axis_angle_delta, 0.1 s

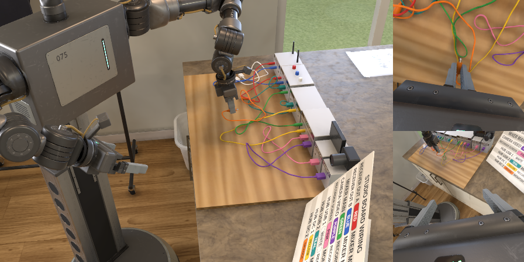R 433 -143 358, 5 75 -66, 100 -6 0, 110. L 325 447 117, 10 12 -99, 74 -67 0, 11. Base. Camera 1078 -602 1028, -52 59 -62, 77 63 -6

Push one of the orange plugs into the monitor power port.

right position: -0.1 0.0 0.0
left position: 0.8 -0.5 0.0; rotation: 0.00 0.00 -1.00 4.5; gripper: 0.8
base: 0.0 0.0 0.0
